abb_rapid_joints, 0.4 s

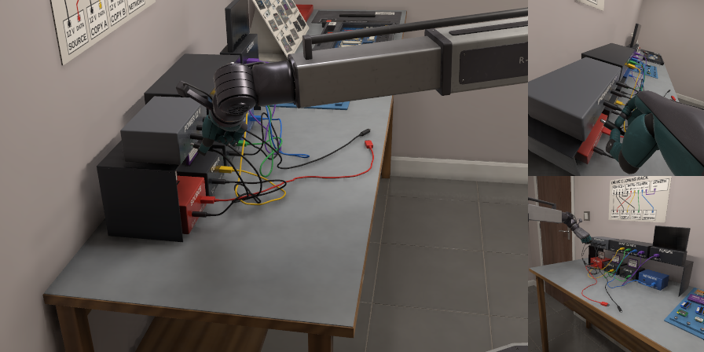R joints -32 87 230 -43 -80 124, 775 289 185, 43 11 -90, 20 -98 -2, 0, tips 18 38 104, 19 57 104, 7 32 70, -8 28 63, -17 31 56. Torso joints 697. Base. Camera 124 1388 777, 38 -80 -46, -91 -41 -4
MoveAbsJ [-31.6,87.1,230.2,-42.9,-80.2,124.3], vmax, fine, tool0;
g_MoveTo 0.0;
Set_thumb [17.8,37.8,104.3];
Set_index [19.1,56.9,103.7];
Set_middle [6.9,32.5,69.5];
Set_ring [-7.7,28.5,63.4];
Set_little [-16.7,31.0,55.6];
Set_torso [696.6];
Set_base [0.0,0.0,0.0];

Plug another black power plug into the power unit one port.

MoveAbsJ [-31.5,87.3,235.1,-42.0,-80.8,123.4], vmax, fine, tool0;
Set_thumb [18.3,46.7,97.4];
Set_index [20.3,50.3,100.3];
Set_middle [6.9,32.6,69.4];
Set_ring [-8.6,29.2,61.9];
Set_little [-16.4,31.4,56.5];
